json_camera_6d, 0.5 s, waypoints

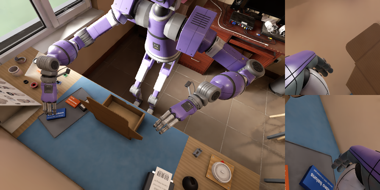R -474 50 740, -37 56 74, 23 83 -52, 84, tips 15 -2 125, 21 97 126, 4 98 125, -12 98 122. L 88 116 575, -55 68 48, 60 -7 79, 90, tips 15 6 124, 21 -99 125, 4 -99 125, -12 -100 122. Base. Camera 786, 9 -50 -86
{"right": {"position": [-0.474, 0.050, 0.740], "rotation": [0.903, 0.021, 0.429, 0.226, 0.827, -0.515], "gripper": 0.084, "thumb": [0.015, -0.002, 0.125], "index": [0.021, 0.097, 0.126], "middle": [0.004, 0.098, 0.125], "ring": [-0.012, 0.098, 0.122]}, "left": {"position": [0.088, 0.116, 0.575], "rotation": [-0.576, -0.729, 0.369, 0.603, -0.075, 0.794], "gripper": 0.090, "thumb": [0.015, 0.006, 0.124], "index": [0.021, -0.099, 0.125], "middle": [0.004, -0.099, 0.125], "ring": [-0.012, -0.100, 0.122]}, "base": [0.000, 0.000, 0.000]}

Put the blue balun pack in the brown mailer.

{"right": {"position": [-0.480, 0.082, 0.741], "rotation": [0.901, 0.027, 0.433, 0.225, 0.825, -0.519], "gripper": 0.087, "thumb": [0.015, -0.004, 0.125], "index": [0.021, 0.098, 0.126], "middle": [0.004, 0.098, 0.125], "ring": [-0.012, 0.099, 0.122]}, "left": {"position": [0.088, 0.116, 0.574], "rotation": [-0.576, -0.729, 0.370, 0.603, -0.074, 0.794], "gripper": 0.090, "thumb": [0.015, 0.006, 0.124], "index": [0.021, -0.099, 0.126], "middle": [0.004, -0.099, 0.125], "ring": [-0.012, -0.099, 0.122]}, "base": [0.000, 0.000, 0.000]}
